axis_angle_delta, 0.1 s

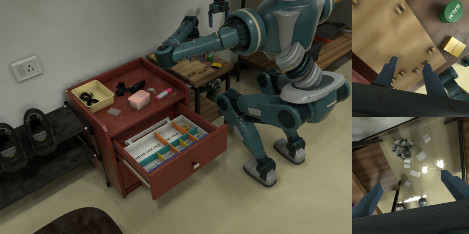R 604 -130 598, -1 0 -100, -1 -100 0, 110. L 378 213 570, 1 -13 -99, -72 -69 8, 49. Base. Camera -805 1071 1386, 66 -40 -64, -56 -83 -7

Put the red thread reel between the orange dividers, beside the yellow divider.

right position: 0.0 0.0 0.0
left position: 3.8 -5.0 0.0; rotation: 0.30 0.10 0.95 9.5
base: 0.0 0.0 0.0
